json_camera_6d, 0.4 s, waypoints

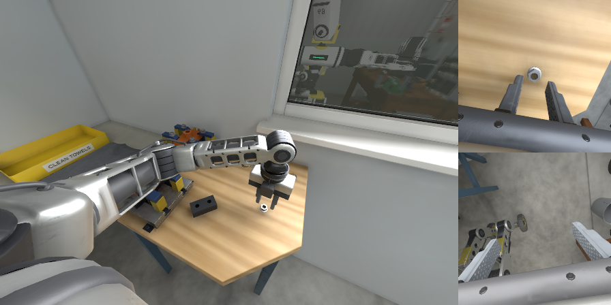R 477 235 106, 0 79 62, 87 31 -39, 110. L 114 152 473, 0 79 61, 88 30 -38, 35. Base. Camera 455, 0 -79 -61
{"right": {"position": [0.477, 0.235, 0.106], "rotation": [0.496, -0.534, 0.684, 0.868, 0.306, -0.391], "gripper": 0.110}, "left": {"position": [0.114, 0.152, 0.473], "rotation": [0.483, -0.536, 0.693, 0.876, 0.299, -0.379], "gripper": 0.035}, "base": [0.000, 0.000, 0.000]}

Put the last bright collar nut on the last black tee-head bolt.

{"right": {"position": [0.477, 0.234, 0.106], "rotation": [0.496, -0.534, 0.684, 0.868, 0.306, -0.391], "gripper": 0.110}, "left": {"position": [0.113, 0.152, 0.473], "rotation": [-0.384, -0.567, 0.729, 0.923, -0.234, 0.304], "gripper": 0.035}, "base": [0.000, 0.000, 0.000]}
